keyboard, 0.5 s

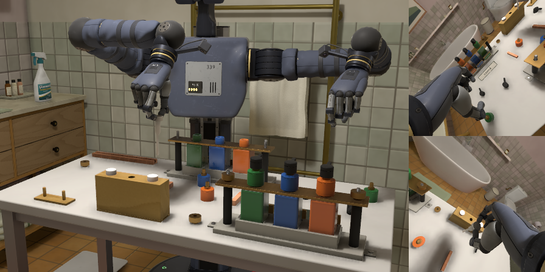R -112 220 1059, 0 100 -1, -40 -1 -92, 10, tips 17 29 107, 18 63 108, 6 45 63, -10 42 57, -22 41 51. L 328 235 1090, 0 100 0, 61 0 79, 36, tips 15 -12 112, 15 -82 113, 6 -43 74, -10 -40 66, -21 -39 60. Base. Camera 1277, 0 24 97, 100 0 0

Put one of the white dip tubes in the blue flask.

R> d76 r8 w87 x10
